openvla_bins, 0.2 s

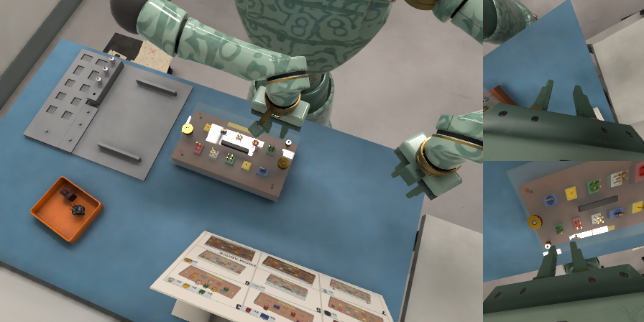R 80 -72 839, 0 38 92, -91 -38 15, 26. L 338 45 746, 1 38 93, 47 82 -34, 40. Base. Camera 1671, -1 -39 -92

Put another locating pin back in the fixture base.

94 115 132 128 132 139 61 128 128 128 128 128 128 92 128 128 128
